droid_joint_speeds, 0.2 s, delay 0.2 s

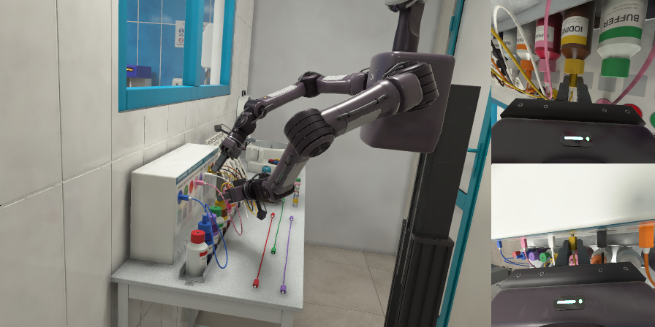R joints 87 42 -110 86 -32 0 -41, 622 -123 207, 42 41 -81, 1 -89 -45, 14. L joints 65 30 -121 90 27 -32 80, 565 -4 143, 78 -46 -42, 51 86 -1, 14. Torso joints 863. Base. Camera 330 1217 555, 13 -97 -22, -99 -15 8

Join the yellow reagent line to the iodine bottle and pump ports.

[-0.01, -0.04, 0.00, -0.08, 0.00, 0.04, -0.01, 1.00, -0.01, -0.01, 0.01, -0.02, -0.01, 0.01, 0.01, 1.00, 0.002, 0.000, 0.000, 0.00]
